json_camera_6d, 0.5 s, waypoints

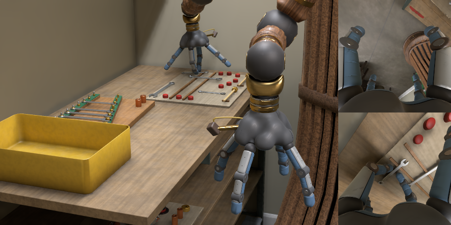R 127 -194 2536, 12 95 28, -32 30 -90, 19, tips 0 -20 179, 145 0 158, 0 19 179, -146 0 158. L 203 162 1233, 3 95 32, -80 -17 57, 195, tips 0 110 179, 110 0 179, 0 -110 179, -110 0 179. Base. Camera 653, -2 -95 -32
{"right": {"position": [0.127, -0.194, 2.536], "rotation": [0.938, -0.020, -0.346, -0.324, 0.303, -0.896], "gripper": 0.019, "thumb": [0.000, -0.020, 0.179], "index": [0.145, 0.000, 0.158], "middle": [0.000, 0.019, 0.179], "ring": [-0.146, 0.000, 0.158]}, "left": {"position": [0.203, 0.162, 1.233], "rotation": [-0.596, 0.272, -0.756, -0.802, -0.171, 0.572], "gripper": 0.195, "thumb": [0.000, 0.110, 0.179], "index": [0.110, 0.000, 0.179], "middle": [0.000, -0.110, 0.179], "ring": [-0.110, 0.000, 0.179]}, "base": [0.000, 0.000, 0.000]}

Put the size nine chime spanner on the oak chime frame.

{"right": {"position": [0.128, -0.189, 2.537], "rotation": [0.938, -0.017, -0.346, -0.325, 0.305, -0.895], "gripper": 0.017, "thumb": [0.000, -0.018, 0.179], "index": [0.145, 0.000, 0.158], "middle": [0.000, 0.017, 0.179], "ring": [-0.146, 0.000, 0.158]}, "left": {"position": [0.203, 0.163, 1.233], "rotation": [-0.596, 0.272, -0.756, -0.802, -0.171, 0.572], "gripper": 0.195, "thumb": [0.000, 0.110, 0.179], "index": [0.110, 0.000, 0.179], "middle": [0.000, -0.110, 0.179], "ring": [-0.110, 0.000, 0.179]}, "base": [0.000, 0.000, 0.000]}
